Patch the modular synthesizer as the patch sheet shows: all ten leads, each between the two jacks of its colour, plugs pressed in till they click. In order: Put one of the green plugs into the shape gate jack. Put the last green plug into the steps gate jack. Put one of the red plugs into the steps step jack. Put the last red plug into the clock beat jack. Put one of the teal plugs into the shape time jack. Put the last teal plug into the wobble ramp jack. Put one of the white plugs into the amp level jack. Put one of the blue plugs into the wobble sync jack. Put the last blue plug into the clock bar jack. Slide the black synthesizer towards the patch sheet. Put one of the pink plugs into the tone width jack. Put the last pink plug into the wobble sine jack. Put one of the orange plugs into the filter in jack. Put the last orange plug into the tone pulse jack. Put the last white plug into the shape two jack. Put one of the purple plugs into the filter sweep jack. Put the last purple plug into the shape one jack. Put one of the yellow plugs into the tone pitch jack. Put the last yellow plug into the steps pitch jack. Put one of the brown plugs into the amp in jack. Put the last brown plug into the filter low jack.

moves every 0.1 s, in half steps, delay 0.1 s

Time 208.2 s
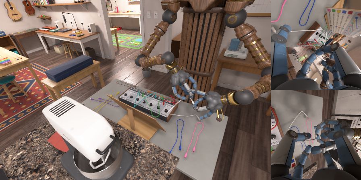C536 R576657432547582467505460409052t500464679i536500679m500535679r464500679e501636544 L584671427434557548441500419004t500512664i615500677m500488664r384500677e715637454

R526546485
R518530491
R507514496
hold
hold
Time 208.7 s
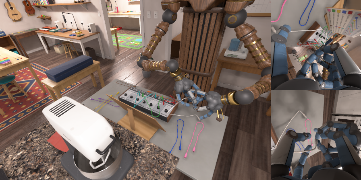C536 R581665429547582466505459409052t500464679i536500679m500535679r464500679e504638543 L584671427434557548441500419004t500512664i615500677m500488664r384500677e715637454

hold
R501498502t500503500i498500500m500497500r503500500
R503498501t500505500i495500500m500495500r505500500
Rt500505500
Rt500505500i495500500m500495500r505500500
Rt500505500i495500500m500495500r505500500
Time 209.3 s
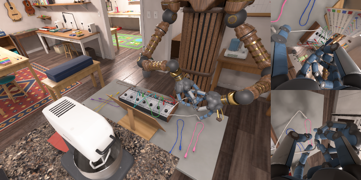C536 R581665429547582466505459409042t500469679i532500679m500531679r469500679e504638542 L584671427434557548441500419004t500512664i615500677m500488664r384500677e715637454

Rt500505500i495500500m500495500r505500500
R499498503t500505500i495500500m500494500r505500500
Rt500505500i495500500m500494500r505500500
Rt500505500i495500500m500494500r505500500
Rt500505500i494500500m500494500r506500500
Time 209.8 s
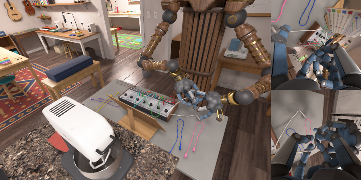C536 R581665429547582466505459409027t500477679i525500679m500524680r476500679e504638542 L584671427434557548441500419004t500512664i615500677m500488664r384500677e715637454

Rt500505500i494500500m500493499r506500500
Rt500505500i494500500m500493499r506500500
Rt500505500i493500499m500493499r506500499
Rt500505500i493500499m500494499r506500499
Rt500505500i493500499m500494500r506500500
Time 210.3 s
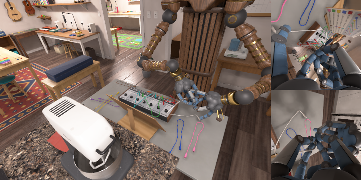C536 R581665429547582466505459409011t500485679i518500679m500516679r484500679e504638542 L584671427434557548441500419004t500512664i615500677m500488664r384500677e715637454

Rt500501500i494500500m500494500r501500500
Ri494500499m500500499
Ri494500499r499500499
Rt500517490i479500486m500477485r524500486
Rt500531479i462500468m500458468r543500467
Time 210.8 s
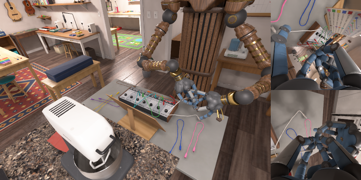C536 R581665429547582466505459409007t500486679i512500679m500513678r485500679e504638542 L584671427434557548441500419004t500512664i615500677m500488664r384500677e715637454

Rt500539468i450500449m500447450r554500449
Rt500534474i456500459m499453459r548500458
Rt500529479i462501468m499460468r542499467
Rt500528480i463501470m498461470r540499468
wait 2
Lt500505502i495500502m500502495r506500502
Lt500511506m500485507
Lt500514507m501480511
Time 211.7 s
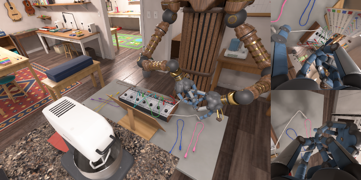C536 R581665429546582466505459409004t500488678i511500678m501512678r486501679e504638542 L584671427434557548441500419005t500513664i613500678m500489663r387500678e715637454

Lt500511505m501480511
Lt500500502m500492507r501500500
Lt500495500i499500500m500501503
Lt500494500m500505502
Lt500497501m500503502
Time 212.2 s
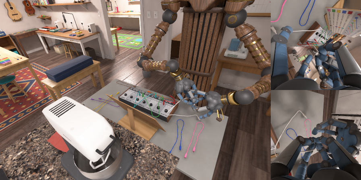C536 R581665429547582466505459409004t500488678i511500678m501512678r486501679e504638542 L584671427434557548441500419030t500521670i610500679m500471676r390500679e715637454

Lt500501504m500501503
Lt500505506
Rt499528480m497461470r541498468 Lt500507507
Lt500506505
R496498506 L503498501t500502499i530500485m500501490r471500485
R483498515 L521494488t500504488i535500480m500493488r465500480
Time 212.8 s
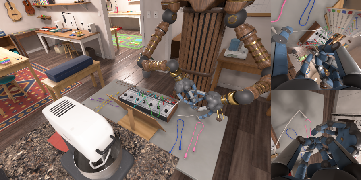C536 R581665429547582466505459409004t500488678i511500678m500512678r486500679e504638543 L584671427434557548441500419034t500527679i610500679m500473679r390500679e715637454

R467498528 L544492472t500505485i530500481m500493487r475500486
R452498537 L562490458i514500489m500494492r487500490e521480494
R447498542 L565488456r494500495e524474490
R464498527t499530478i461501467m497459467r544499464 L546482480495504498500
Rt499533474i457500461m497455461r548499458 L519476511487508495500t500500498
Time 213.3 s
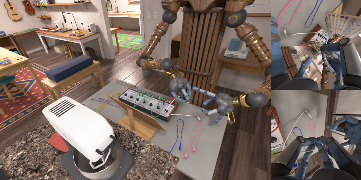C536 R570665437547582466505459409004t500488678i511500678m500512678r486500679e501641553 L598668417434558548441499419043t500531664i645500658m500468663r356500659e721633454

R499500503t499533475m497455462 L511462535475514490500t500500499
Rt499528480i463501470m496462470r541498467 L514450551463520485500
Rt499528480 L519466566458524483500
Rt499528480 L521498574457528481500e527456482
L513540554458532478500
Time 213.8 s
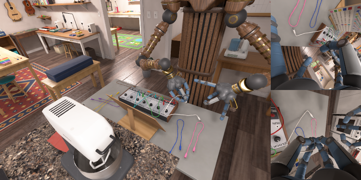C536 R570665437547582466505459409004t500488678i511500678m500512678r486500679e501641553 L603661429449578537427484433044t500531663i646500658m500468663r354500658e730623451

L504574527460534478500
L499592512463534474500
Rt499529480i464501470m496462471r542499466 L497592508464536473500
Rt499529480 L496590506466536472500
Rt499529480 L495590507468536471500e427466429
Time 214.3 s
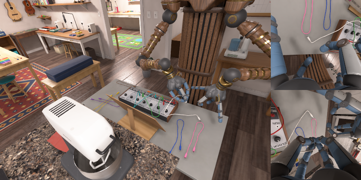C536 R570665437547582466505459409004t500488679i511500678m500512678r486500679e501641553 L605684434479596516406485468044t500531663i646500658m500468663r354500657e720617438

Rt499529479 L496588506473532473500e422458427
Rt499529479 L497580504480524478500e429480451
Rt499529479 L499560503488514488500
Rt499529479 L500538504
Rt499529479 L502516504
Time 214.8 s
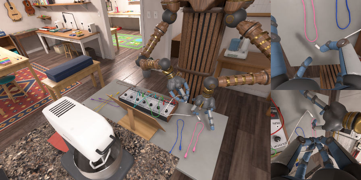C536 R570665437547582466505459409004t500488679i511500678m500512678r486500679e501641553 L605705434500600500400500491044t500531663i646500658m500468663r354500657e706613428

Rt499529479
Rt499529479r543498465
Rt499529479
Rt499529479i464501471
Rt499529479 L499498503
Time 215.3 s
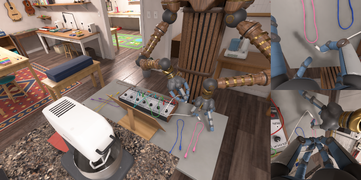C536 R570665437547582466505459409004t500488679i511500678m500512678r486500679e501641553 L605707434500600500400500491044t500531663i646500658m500468663r354500657e706613428

Rt498529479 L499510503t500495500m500505500
Rt498529479 L499534503e486506498
Rt498529479 L499550503t500495500m500505500e479496488
Rt498529479 L499554503t500495500m500505500e476496487
Rt498529479 L499542503t500495500m500505500
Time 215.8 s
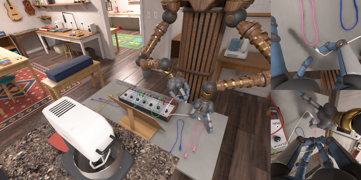C536 R570665437546582466505459409004t500488679i511500678m500512678r486500679e501641553 L604715434500600500400500491034t500526663i646500658m500473663r354500657e703613427

Rt498529479m495462471r543498464 L499524503t500496500m500505500
Rt498529479 L501510502t500496500m500505500
Rt498529479 Lt500495500m500505500
Rt498529479 Lm500505500
Rt498529479 Lt500495500m500505500
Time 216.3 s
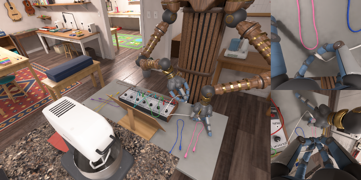C536 R570665437547582466505459409004t500488679i511500678m500512678r486500679e501641553 L605720434500600500400500491019t500519663i646500658m500480663r354500657e702614427

Rt498529479i465500471 Lt500495500m500505500
Rt498529479 Lt500495500m500505500
Rt498529479 Lt500495500m500505500
Rt498529479i465501472r544498464 Lt500495500m500506499
Rt498529479 Lt500500499m500502498
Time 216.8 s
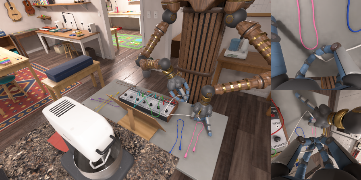C536 R570665437547582466505459409004t500488679i511499678m500512678r486500679e501641553 L604720434500600500400500491006t500512663i646500658m500486664r354500657e702614427

Rt498529479m495463472 Lt500499497i497500503m500505495r502500502
Rt498529479 Lt500498497i492500506m500506495r506500505
Rt498529479r544498463 Lm500504497r507500506
Rt498529479 Li493500506m500504497r507500506
R497498504t498529479 Lt500496498i492500505m500505497r507500505
